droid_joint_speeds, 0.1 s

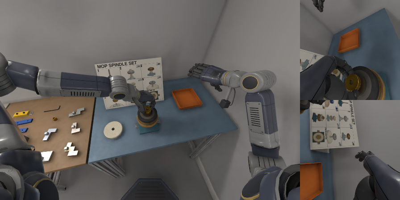R joints 57 50 -45 106 56 -75 -50, 562 -279 260, 59 -20 -78, 54 82 20, 96, tips 15 -36 106, 21 130 107, 4 130 108, -13 131 104, -31 125 83. L joints 31 107 -111 104 84 -31 29, 466 14 156, 0 0 -100, -63 78 0, 32, tips 14 -22 124, 23 -70 126, 6 -69 125, -10 -43 56, -22 -41 51. Torso joints 627. Base. Head 0 49. Camera 113 -2 636, 66 0 -75, 0 -100 0

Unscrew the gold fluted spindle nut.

[0.01, -0.02, 0.00, 0.00, 0.00, 0.01, -0.02, 0.00, 0.000, 0.000, 0.000, 0.000, 0.000, 0.000, 0.000, 0.000, 0.000, 0.000, 0.000, 0.000, 0.000, 0.000, 0.000, -0.17, -0.35, 0.33, 0.23, -1.16, -1.21, 1.95, 0.82, 0.000, 0.010, 0.005, 0.000, 0.000, 0.000, 0.000, 0.000, 0.000, 0.000, 0.000, 0.000, 0.000, 0.000, 0.000, 0.006, 0.000, 0.000, 0.00, 0.00, 0.00]
